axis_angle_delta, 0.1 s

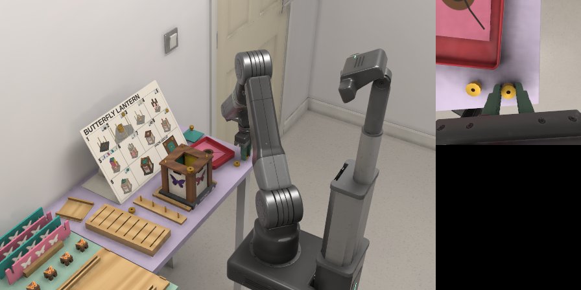R 386 -396 18, 0 0 -100, -1 -100 0, 24. Base. Camera -444 1200 1378, 42 -69 -59, -85 -52 1

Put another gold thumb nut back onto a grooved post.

position: 0.5 0.8 3.0; rotation: 0.01 0.00 1.00 10.5; gripper: 0.0
base: 0.0 0.0 0.0
